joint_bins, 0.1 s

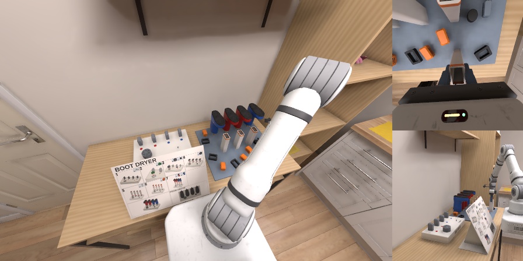R joints 57 34 112 0 34 -58, 328 -415 135, 0 0 -100, 0 -100 0, 30. Torso joints 581. Base. Head -17 47. Camera 0 127 792, 65 -20 -73, -29 -96 0

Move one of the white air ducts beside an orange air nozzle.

128 128 128 128 128 128 96 128 128 128 128 128 128
